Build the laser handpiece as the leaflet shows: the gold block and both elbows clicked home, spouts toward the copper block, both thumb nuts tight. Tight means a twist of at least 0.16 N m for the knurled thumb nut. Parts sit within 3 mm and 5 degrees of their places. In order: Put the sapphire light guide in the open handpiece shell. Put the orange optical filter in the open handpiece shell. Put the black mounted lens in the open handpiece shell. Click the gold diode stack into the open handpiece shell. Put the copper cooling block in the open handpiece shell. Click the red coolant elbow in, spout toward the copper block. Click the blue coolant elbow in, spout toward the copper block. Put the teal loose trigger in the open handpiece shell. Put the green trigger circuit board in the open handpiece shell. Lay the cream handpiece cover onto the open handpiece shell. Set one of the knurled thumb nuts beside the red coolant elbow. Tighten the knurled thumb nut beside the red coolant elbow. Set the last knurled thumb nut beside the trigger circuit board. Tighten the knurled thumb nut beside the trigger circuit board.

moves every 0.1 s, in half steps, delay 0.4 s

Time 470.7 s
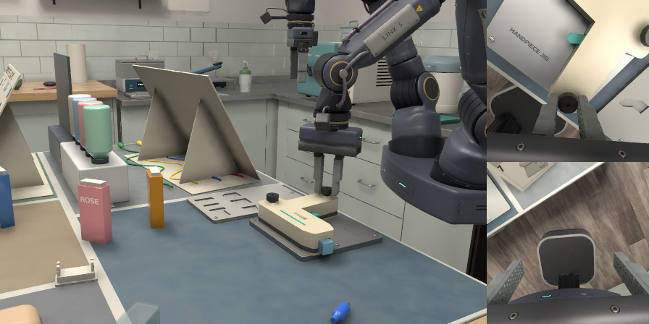C515 R536526554500600500495500600110e595461605 L543573465500600500415500553022e602464472

L499500502499622502500
L499500502499622502500
L499500502499624502500
L499500502499624502500
L499500502499620502500
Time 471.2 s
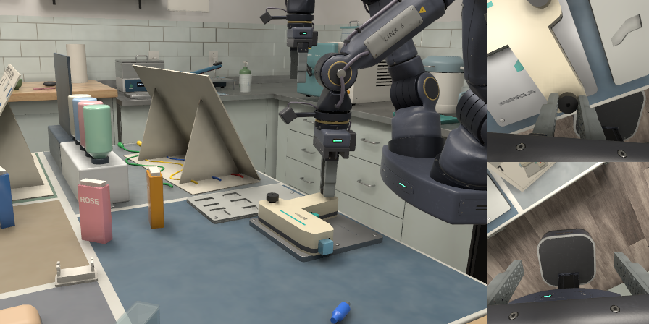C515 R536526554500600500495500600110e595461605 L543573465500600500507500600023e604465467

L500500503499622502500
L500500503499624502500
L500500503499624502500
L500500503499622502500
L500500503500620500500
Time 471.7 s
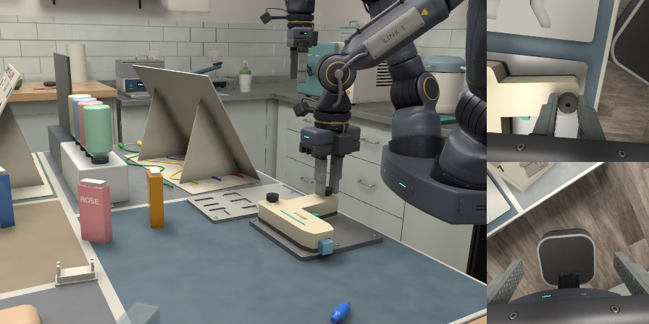C515 R536526554500600500495500600110e595461605 L543573465500600500592500540022e605467462

L500500503500614500510
L500500503500574500507
L502498501502528501500
hold
L503500502500500500500
